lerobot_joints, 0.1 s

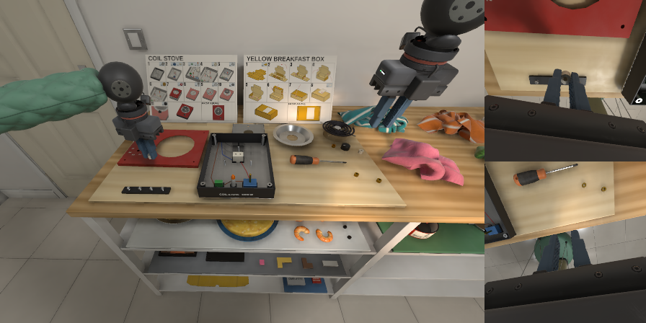R joints 136 68 -111 134 109 -91 64, 529 -300 264, 14 0 -99, 0 -100 0, 20. L joints 92 65 -84 129 95 -96 52, 591 287 112, 0 0 -100, -21 -98 0, 14. Torso joints 589. Base. Camera 144 2 477, 75 1 -66, 2 -100 0
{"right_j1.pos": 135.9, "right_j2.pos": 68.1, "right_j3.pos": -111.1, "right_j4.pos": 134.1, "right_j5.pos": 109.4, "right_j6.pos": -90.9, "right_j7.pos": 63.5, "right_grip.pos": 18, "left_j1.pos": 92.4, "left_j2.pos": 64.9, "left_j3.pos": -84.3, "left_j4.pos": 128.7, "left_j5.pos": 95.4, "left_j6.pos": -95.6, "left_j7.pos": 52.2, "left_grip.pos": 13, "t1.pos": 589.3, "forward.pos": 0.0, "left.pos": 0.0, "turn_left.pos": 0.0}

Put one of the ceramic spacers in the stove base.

{"right_j1.pos": 136.0, "right_j2.pos": 68.2, "right_j3.pos": -111.0, "right_j4.pos": 134.0, "right_j5.pos": 109.6, "right_j6.pos": -91.0, "right_j7.pos": 63.5, "right_grip.pos": 18, "left_j1.pos": 92.2, "left_j2.pos": 57.1, "left_j3.pos": -84.1, "left_j4.pos": 126.9, "left_j5.pos": 95.4, "left_j6.pos": -95.4, "left_j7.pos": 52.8, "left_grip.pos": 0, "t1.pos": 587.4, "forward.pos": 0.0, "left.pos": 0.0, "turn_left.pos": 0.0}
